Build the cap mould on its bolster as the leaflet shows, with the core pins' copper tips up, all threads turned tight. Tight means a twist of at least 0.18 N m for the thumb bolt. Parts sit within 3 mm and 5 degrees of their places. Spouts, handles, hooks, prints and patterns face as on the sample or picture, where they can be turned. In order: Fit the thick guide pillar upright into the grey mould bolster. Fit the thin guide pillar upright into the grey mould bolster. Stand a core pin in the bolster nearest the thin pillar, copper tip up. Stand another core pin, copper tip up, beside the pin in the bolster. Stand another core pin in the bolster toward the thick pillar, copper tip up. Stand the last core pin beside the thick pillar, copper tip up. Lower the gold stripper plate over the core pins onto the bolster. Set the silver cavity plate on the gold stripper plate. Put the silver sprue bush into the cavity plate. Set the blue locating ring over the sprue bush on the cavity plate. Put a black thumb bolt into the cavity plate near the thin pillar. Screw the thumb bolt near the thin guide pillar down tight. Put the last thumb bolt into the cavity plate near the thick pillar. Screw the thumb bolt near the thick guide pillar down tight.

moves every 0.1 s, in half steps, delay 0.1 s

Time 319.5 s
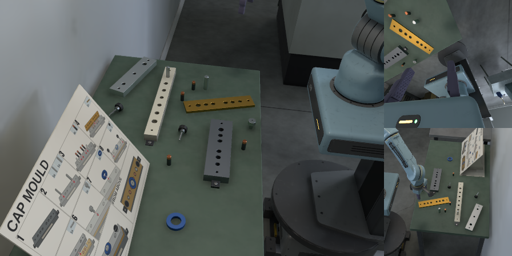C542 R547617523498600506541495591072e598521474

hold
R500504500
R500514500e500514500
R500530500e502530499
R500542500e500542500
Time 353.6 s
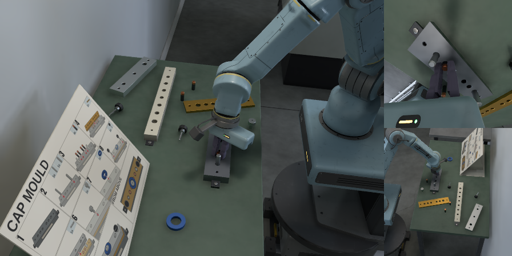C542 R522676423489598485420500560010e584567443

hold
R500516500
R500510500
R500506500
R500500500
hold
R500500500500500500510
hold
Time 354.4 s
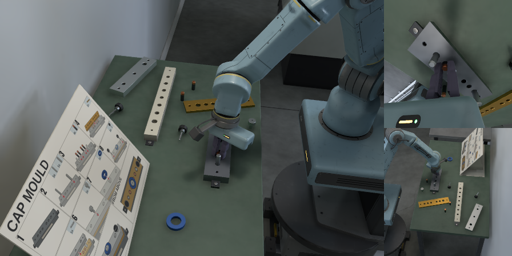C542 R522676423490598486420500560010e584567442

hold
hold
R500498500
R498496501
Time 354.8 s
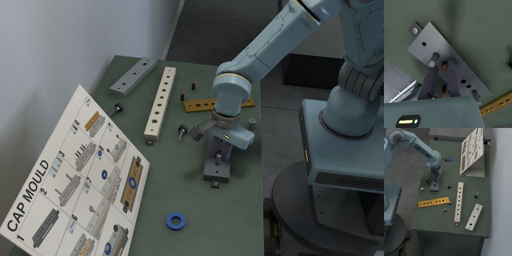C542 R522676423490598486420500560020e584567442

R498490501
R497474503
R496460507
R491452521
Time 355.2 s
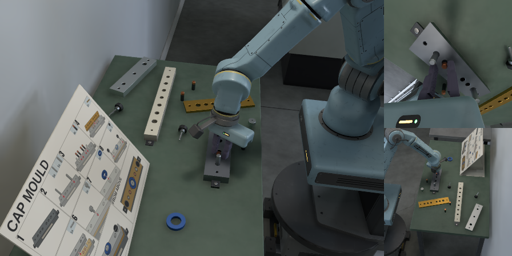C542 R522673424490598486420500560020e585566443

R487452537501498498500
R479458561503498497500
R468470583504498499500
R465484594504498499500
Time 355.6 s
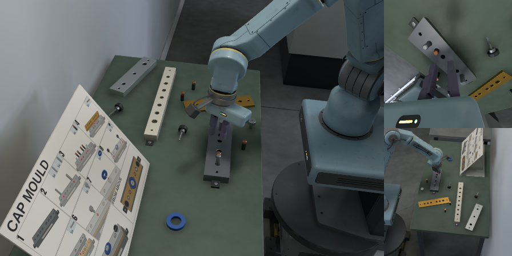C542 R519663432491599487419500559020e588563449

R462492601503498497500
R463498603503498497500
R462502601503498497500
R462504601504496499500
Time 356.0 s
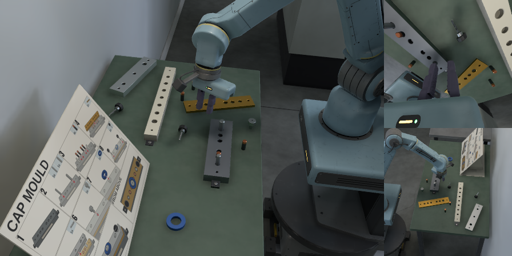C542 R511661453493599489418500558020e582563457

R462508601504496499500
R464514598
R466520593503498497500
R471526580
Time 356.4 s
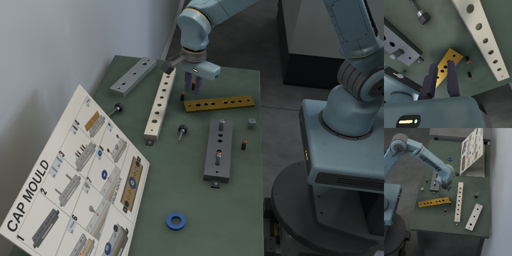C542 R503662475494599491417500556020e573566465

R477528562
R485522539
R492516519502500501500
R497508505
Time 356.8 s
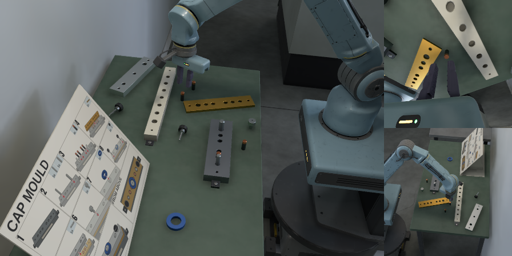C542 R498668489495600492416501555020e565571471

hold
R500500500
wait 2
R500506500
R500516500499498498500
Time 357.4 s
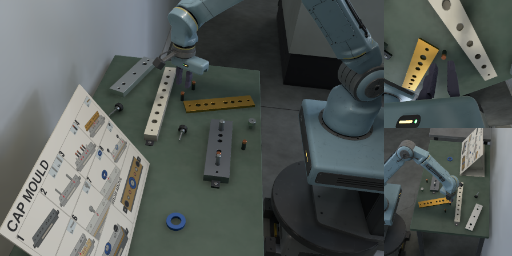C542 R498669490495600493416500555020e564572471

R499528498
R499532498
R501530498
R504526499
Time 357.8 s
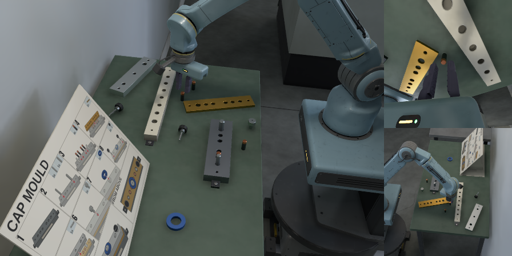C542 R498674490496600493416501554020e562574471

R503516497
R501508498
R501502498
hold
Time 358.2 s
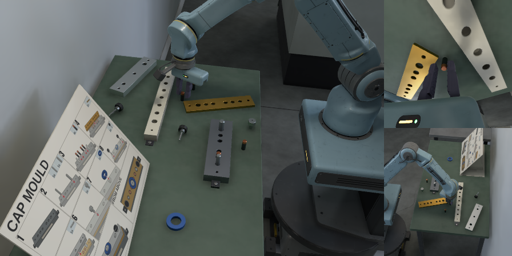C542 R498678489496600493416500554020e560575470

hold
R500500500500500500480
hold
hold
hold
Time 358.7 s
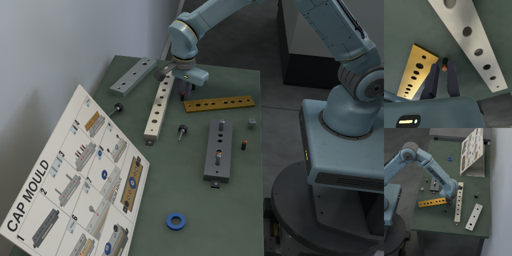C542 R499678489496600493416500554013e560575470

hold
hold
hold
hold
